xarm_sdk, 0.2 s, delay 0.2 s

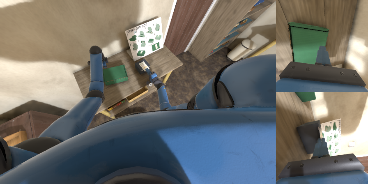R 600 -257 876, 96 28 0, 0 0 100, 0. L 689 120 954, 24 0 -97, 97 0 24, 0. Base. Head -16 67. Camera 87 -16 1635, 37 -11 -92, -28 -96 0
right.set_servo_cartesian([599.6, -256.9, 876.0, 90.1, 0.0, 106.1])
right.set_gripper_position(3)
left.set_servo_cartesian([689.2, 119.9, 954.2, 166.1, 0.1, 89.7])
left.set_gripper_position(0)
base.move(0.0, 0.0, 0.0)
head.move(-16.0, 67.0)

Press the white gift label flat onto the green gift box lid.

right.set_servo_cartesian([576.0, -263.9, 898.6, 87.6, 0.0, 105.7])
right.set_gripper_position(0)
left.set_servo_cartesian([688.9, 120.1, 954.4, 166.1, 0.1, 89.7])
left.set_gripper_position(1)
base.move(-0.1, -0.1, 0.0)
